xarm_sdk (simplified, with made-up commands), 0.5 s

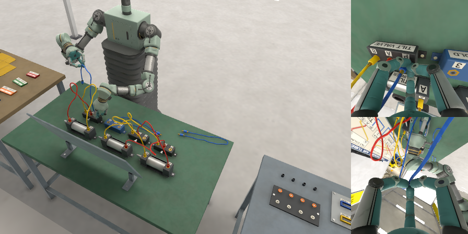R 465 -50 331, 35 87 -34, -93 37 0, 4, tips 0 -11 132, 9 5 133, -6 6 132. L 574 98 51, 18 -29 -94, -47 81 -34, 0, tips 0 1 140, 10 1 142, -8 -1 143. Base. Camera 1392 1015 1234, -64 -28 -71, -45 89 6
right.set_servo_cartesian([465.5, -50.1, 331.2, 180.0, 69.9, -111.8])
right.set_gripper_position(22)
right.move_thumb(0.0, -10.7, 132.3)
right.move_index(9.1, 5.1, 132.5)
right.move_middle(-6.4, 5.6, 131.7)
left.set_servo_cartesian([573.7, 98.4, 51.2, -159.9, 0.8, -149.8])
left.set_gripper_position(0)
left.move_thumb(0.0, 0.6, 140.3)
left.move_index(9.6, 0.7, 141.8)
left.move_middle(-8.4, -1.2, 143.0)
base.move(0.0, 0.0, 0.0)

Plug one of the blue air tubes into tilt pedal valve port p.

right.set_servo_cartesian([465.7, -50.6, 331.0, 179.9, 69.9, -111.8])
right.set_gripper_position(0)
right.move_thumb(0.0, -6.6, 129.7)
right.move_index(3.7, 2.4, 128.7)
right.move_middle(-3.5, 2.2, 128.7)
left.set_servo_cartesian([571.5, 97.2, 38.9, -160.4, 0.4, -149.8])
left.set_gripper_position(24)
left.move_thumb(0.0, 12.5, 147.3)
left.move_index(7.6, -4.0, 146.1)
left.move_middle(-6.2, -3.4, 146.0)
base.move(-0.1, -0.1, 0.0)
